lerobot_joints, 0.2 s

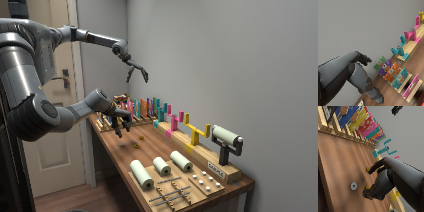R joints 19 53 -69 126 -6 -57 42, 430 -69 71, 25 -16 -95, 73 68 8, 32, tips 16 13 124, 26 79 125, 6 44 75, -13 40 66. L joints 61 94 -68 106 -99 44 -152, 559 290 253, 0 0 -100, -99 12 0, 96, tips 17 13 122, 29 -106 123, 6 -107 125, -18 -107 121. Torso joints 736. Base. Camera 325 -980 476, 28 92 -29, 96 -28 2
{"right_j1.pos": 18.5, "right_j2.pos": 52.7, "right_j3.pos": -69.4, "right_j4.pos": 126.0, "right_j5.pos": -6.4, "right_j6.pos": -57.1, "right_j7.pos": 42.5, "right_grip.pos": 33, "right_thumb_x.pos": 16.4, "right_thumb_y.pos": 12.9, "right_thumb_z.pos": 123.7, "right_index_x.pos": 26.5, "right_index_y.pos": 79.2, "right_index_z.pos": 125.0, "right_middle_x.pos": 5.6, "right_middle_y.pos": 43.8, "right_middle_z.pos": 74.7, "right_ring_x.pos": -13.1, "right_ring_y.pos": 39.9, "right_ring_z.pos": 66.4, "left_j1.pos": 61.3, "left_j2.pos": 94.0, "left_j3.pos": -68.1, "left_j4.pos": 106.3, "left_j5.pos": -99.1, "left_j6.pos": 43.6, "left_j7.pos": -152.1, "left_grip.pos": 100, "left_thumb_x.pos": 16.9, "left_thumb_y.pos": 12.6, "left_thumb_z.pos": 122.0, "left_index_x.pos": 29.1, "left_index_y.pos": -106.0, "left_index_z.pos": 123.5, "left_middle_x.pos": 5.6, "left_middle_y.pos": -106.9, "left_middle_z.pos": 124.6, "left_ring_x.pos": -18.0, "left_ring_y.pos": -107.0, "left_ring_z.pos": 121.0, "t1.pos": 736.2, "forward.pos": 0.0, "left.pos": 0.0, "turn_left.pos": 0.0}

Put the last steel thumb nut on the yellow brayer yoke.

{"right_j1.pos": 17.5, "right_j2.pos": 54.8, "right_j3.pos": -71.2, "right_j4.pos": 124.1, "right_j5.pos": -6.6, "right_j6.pos": -49.4, "right_j7.pos": 39.4, "right_grip.pos": 33, "right_thumb_x.pos": 16.5, "right_thumb_y.pos": 12.6, "right_thumb_z.pos": 123.7, "right_index_x.pos": 26.0, "right_index_y.pos": 79.4, "right_index_z.pos": 125.0, "right_middle_x.pos": 5.6, "right_middle_y.pos": 43.8, "right_middle_z.pos": 74.8, "right_ring_x.pos": -13.2, "right_ring_y.pos": 39.9, "right_ring_z.pos": 66.5, "left_j1.pos": 61.3, "left_j2.pos": 94.0, "left_j3.pos": -68.1, "left_j4.pos": 106.3, "left_j5.pos": -99.1, "left_j6.pos": 43.7, "left_j7.pos": -152.1, "left_grip.pos": 100, "left_thumb_x.pos": 16.8, "left_thumb_y.pos": 12.6, "left_thumb_z.pos": 122.0, "left_index_x.pos": 29.1, "left_index_y.pos": -106.0, "left_index_z.pos": 123.5, "left_middle_x.pos": 5.6, "left_middle_y.pos": -106.9, "left_middle_z.pos": 124.6, "left_ring_x.pos": -18.0, "left_ring_y.pos": -107.0, "left_ring_z.pos": 121.0, "t1.pos": 736.2, "forward.pos": 0.0, "left.pos": 0.0, "turn_left.pos": 0.0}
